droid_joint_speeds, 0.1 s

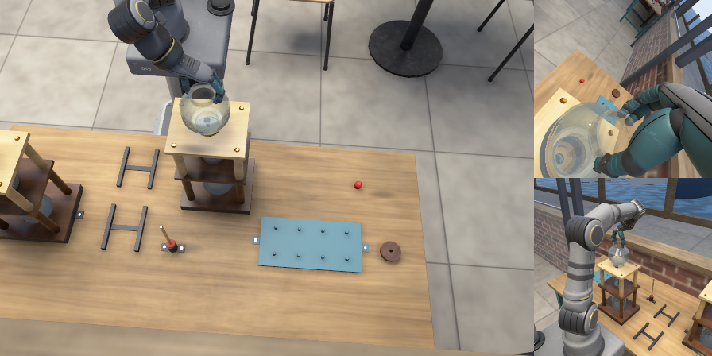R joints -25 12 -15 85 39 74 -77, 452 190 462, -1 -1 -100, 18 98 -1, 50, tips 12 8 105, 18 70 105, 3 71 105. Torso joints 578. Base. Camera 1016 344 1206, -45 0 -90, -6 100 3

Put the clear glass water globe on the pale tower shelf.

[0.00, 0.01, 0.01, 0.07, 0.01, -0.07, -0.04, 0.57, 0.000, 0.000, 0.000, 0.000, 0.000, 0.000, 0.000, 0.000, 0.000, 0.000, 0.000, 0.000, 0.00]
